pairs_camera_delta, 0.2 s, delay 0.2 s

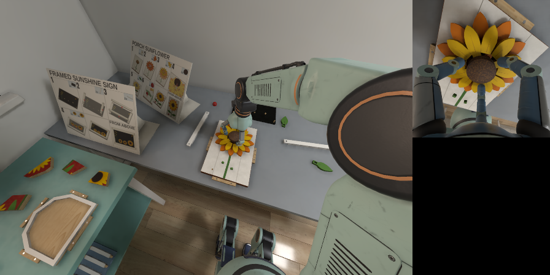R 134 -10 635, 0 56 83, 94 28 -19, 68, tips 0 -43 146, 37 20 146, -36 21 146. Base. Camera 574, 0 -56 -83

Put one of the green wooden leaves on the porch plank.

position x=+0 y=-5 z=-7 grip=-8 thumb thumb_x=+0 thumb_y=+5 thumb_z=+1 index index_x=-4 index_y=-1 index_z=+1 middle middle_x=+3 middle_y=-2 middle_z=+0 | base forward=+0 left=+0 turn_left=+0.0
